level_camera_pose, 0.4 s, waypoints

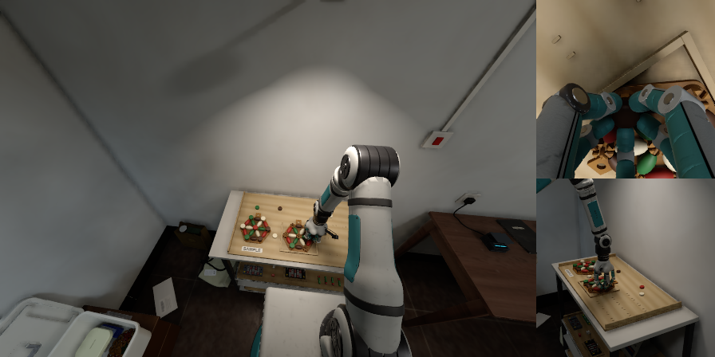R 241 898 457, 0 100 0, -99 0 12, 22, tips 0 -19 146, 18 -6 146, 11 16 146, -11 15 146, -18 -6 146. Base. Camera 954, 0 71 70, 100 0 0
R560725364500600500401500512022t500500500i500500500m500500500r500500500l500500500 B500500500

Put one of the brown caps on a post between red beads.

R560725364500600500401500512008t500501499i498500499m499498499r501498499l502501499
